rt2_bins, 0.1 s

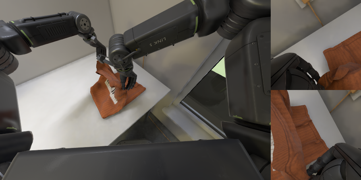R 386 37 965, -40 21 -89, 79 -42 -45, 0, tips 11 33 105, 22 40 105, 2 42 105, -10 38 102, -23 40 92. L 598 182 969, -29 21 -93, -75 55 36, 0, tips 13 -34 105, 17 -49 104, 2 -43 107, -11 -39 102, -23 -40 91. Base. Head -3 56. Camera 125 -3 1325, 55 -3 -83, -5 -100 0

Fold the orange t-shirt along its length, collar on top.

0 124 133 134 128 128 128 254 128 128 128 128 128 128 128 128 128 128 128 128 128 128 128 123 135 134 128 128 128 255 128 128 128 128 128 128 128 128 128 128 128 128 128 128 128 128 128 128 128 128
